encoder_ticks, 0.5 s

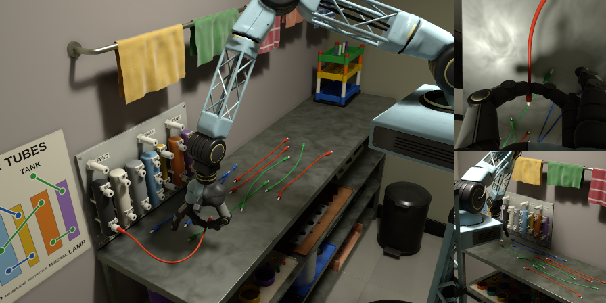R joints -27 64 25 98 -59 29 67, 544 479 74, 8 1 -100, 90 43 7, 0, tips 0 -14 158, 30 95 176, 0 9 161, -30 97 176. Torso joints 750. Base. Camera -221 1161 867, 62 -64 -46, -73 -68 -4
1743,2774,2337,3167,1376,2382,2806,0,0,-14,158,30,95,176,0,9,161,-30,97,176,750,0,0,2048

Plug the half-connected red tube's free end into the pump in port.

1851,2836,2474,3084,1306,2462,2306,0,0,-7,154,30,94,176,0,-3,153,-30,96,176,751,0,0,2048
